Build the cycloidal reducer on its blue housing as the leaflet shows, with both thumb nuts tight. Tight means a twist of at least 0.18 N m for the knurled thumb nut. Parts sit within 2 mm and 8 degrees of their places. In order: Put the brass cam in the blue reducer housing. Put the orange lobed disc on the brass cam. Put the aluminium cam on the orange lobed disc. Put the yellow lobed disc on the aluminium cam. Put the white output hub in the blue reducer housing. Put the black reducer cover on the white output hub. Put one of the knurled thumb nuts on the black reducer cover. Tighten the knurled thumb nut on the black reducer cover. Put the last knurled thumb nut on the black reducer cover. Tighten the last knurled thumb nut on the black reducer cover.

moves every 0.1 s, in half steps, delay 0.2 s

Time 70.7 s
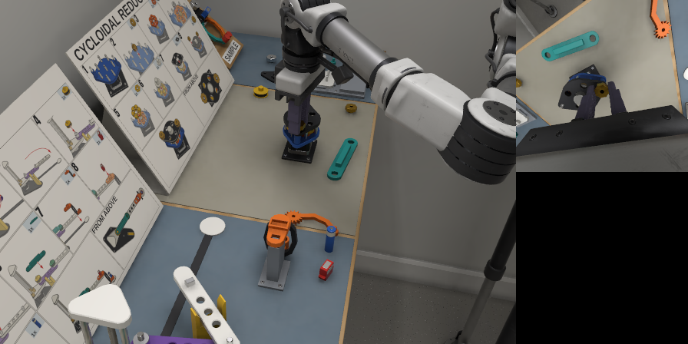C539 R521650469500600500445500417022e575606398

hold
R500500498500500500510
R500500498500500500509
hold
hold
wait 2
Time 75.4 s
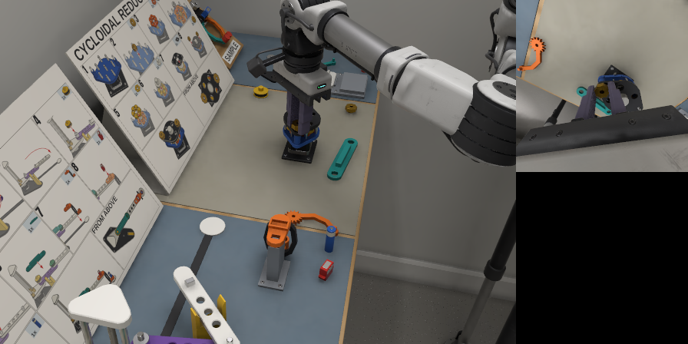C539 R521650469500600500464500593023e577600398

R498500500502618500500
R498500500502618500500e498510500
R498500500502618500500e502500498
R498500500502618500500
R498500500502618500500e500510498
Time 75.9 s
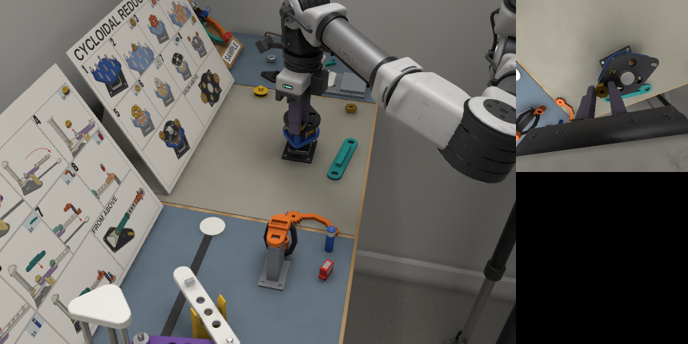C539 R522650469500600499563501578023e576604398

R498500500502618498500e505494497
R498500500502618498500
R498500500502618500500
R498500500502618500500e502494500
R500500500502618500500
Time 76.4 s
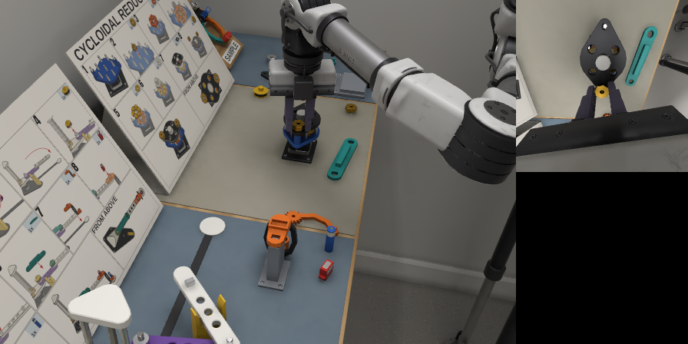C539 R521650469500600500596500473023e576606398

R498500500500618500500e498506500
R498500500500620500500e498500502
R500500500502620500500e504486501
R498500500502618500500
R498500500502618500500
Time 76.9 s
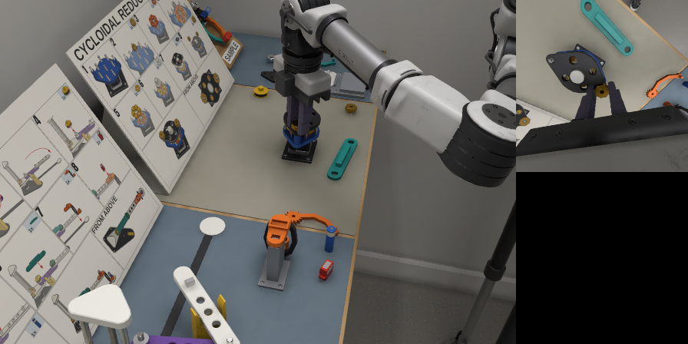C539 R521650469500600500533500406022e576605398

R498500500502618500500
R498500500502610500500
R498500500502572500500
hold
hold
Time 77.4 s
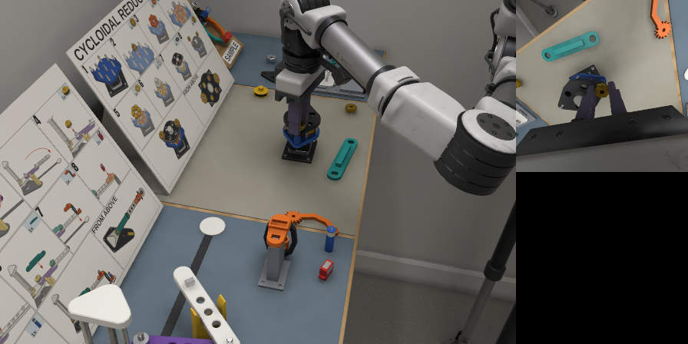C539 R522651469500600500444500417022e574610398

hold
R498500500500500500510
R498500500500500500509
hold
hold
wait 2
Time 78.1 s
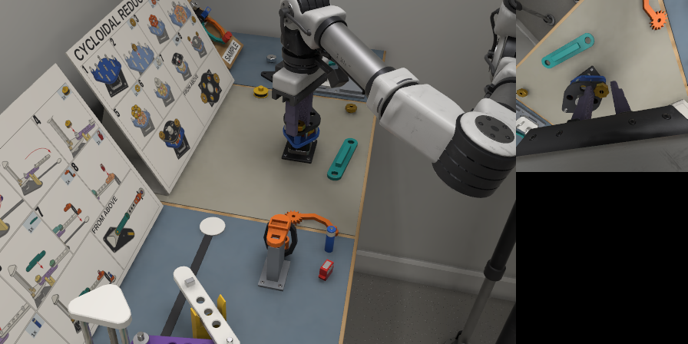C539 R521651469500600500442500418031e574610398

R500500500500474500500
R502500500500428500500e513454498
R502500500500394500500e518428502
R502498500498382500500
R500500500500380500500
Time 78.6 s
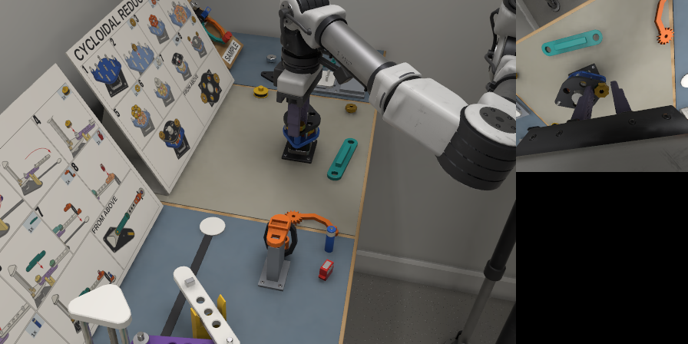C539 R521650469500600500482500402031e576602398

R498500500500380500500
R500500500500380500500e508478502
R502500500500380500500
R502500500500380500500
R500500500498380498500
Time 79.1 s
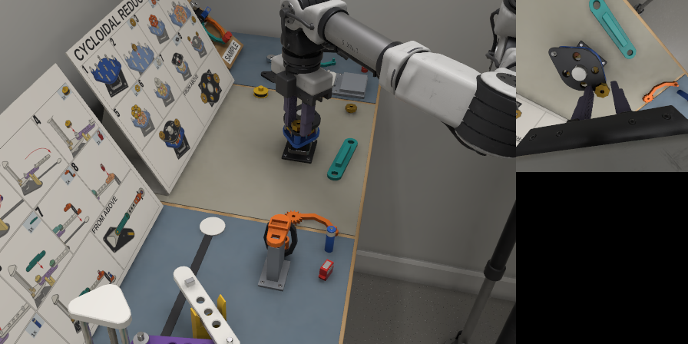C539 R521651469500600500578500437031e579594399

R500500500498380500500
R500500500500380500500e505480505
R500500500500380500500e500504498
R500500500500380500500e499512496
R500500500498380500500e500500500
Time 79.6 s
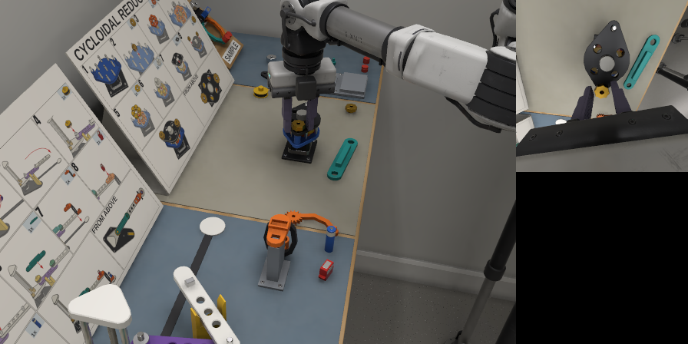C539 R521650469500600500592500538031e580588400

R500500500498380500500e498506498
R500500500498380500500
R500500500500380500500e500506498
R500500500498380500500e502500498
R500500500498380500500e502498498
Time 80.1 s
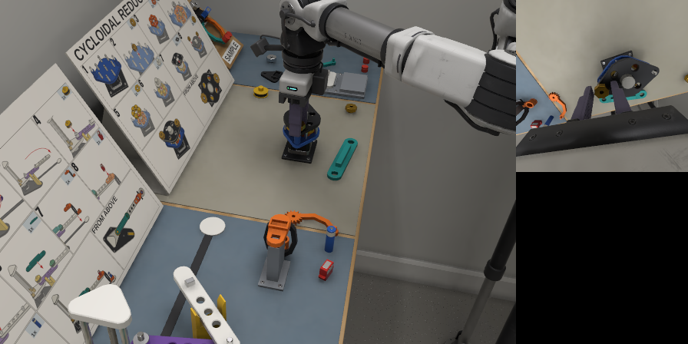C539 R521650469500600500511500599031e580588400

R500500500498380500500e500498500
R500500500498380500500e502494500
R500500500500406500468e502498500
R500500500500452500500
hold
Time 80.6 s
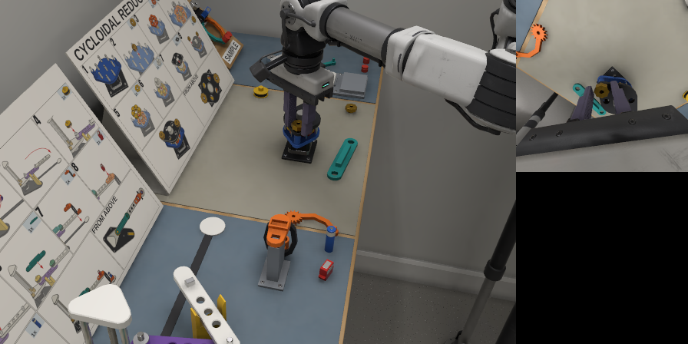C539 R521650469500600500421500562031e580587400

hold
hold
hold
R500500500500526500500
R500500500500570500500
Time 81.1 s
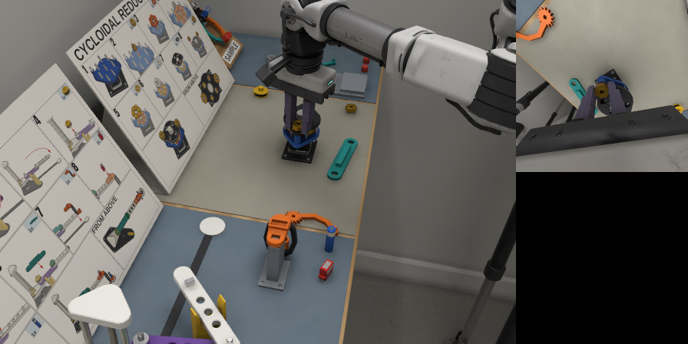C539 R521650469500600500419500558022e580588400

R498500500500606500500
R498500500502618500500
R498500500502620500500
R498500500502620500500
R498500500502620500500
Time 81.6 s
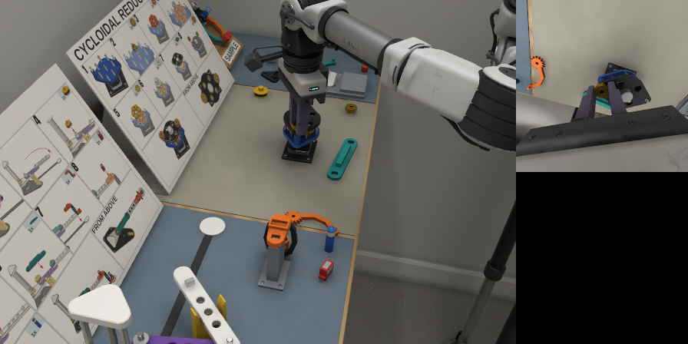C539 R522651469501600500500500600022e578595399

R498500500502620500500
R498500500504620501500
R498500500504620501500
R498500500502620500500
R498500500502620500500e498504502
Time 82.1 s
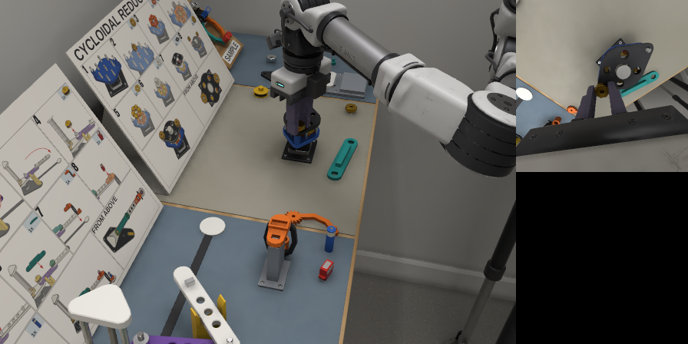C539 R522651469500600500588500548022e576604398

R498500500502620500500
R498500500502620500500
R500500500502620500500e502494500
R500500500502620500500e504484501
R500500500500620500500
